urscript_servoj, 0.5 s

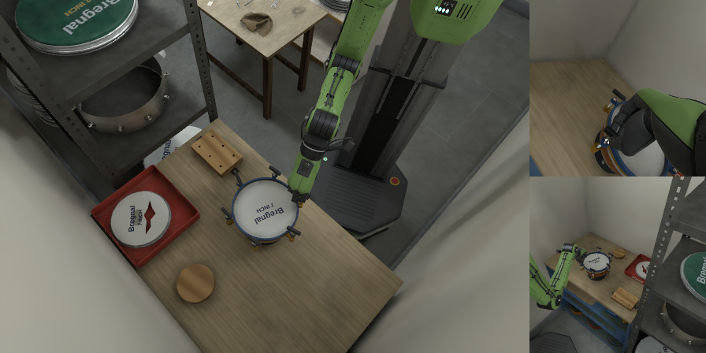R joints 2 5 108 -72 6, 496 -197 176, 2 -4 -100, 100 -8 2, 5, tips 15 35 124, 23 56 125, 6 54 125, -10 43 55. Torso joints 895. Base. Camera 931 -146 1116, -43 -16 -89, -36 93 0
servoj([0.0332, 0.0959, 1.8847, -1.2564, 0.1000])
rq_move(243)
set_thumb([0.015, 0.035, 0.124])
set_index([0.023, 0.056, 0.125])
set_middle([0.006, 0.054, 0.125])
set_ring([-0.010, 0.043, 0.055])
set_torso([0.895])
set_base([0.000, 0.000, 0.0000])

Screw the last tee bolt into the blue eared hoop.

servoj([0.0312, 0.0963, 1.8733, -1.2421, 0.1007])
rq_move(255)
set_thumb([0.015, 0.037, 0.123])
set_index([0.023, 0.055, 0.124])
set_middle([0.006, 0.052, 0.125])
set_base([0.000, 0.000, 0.0002])
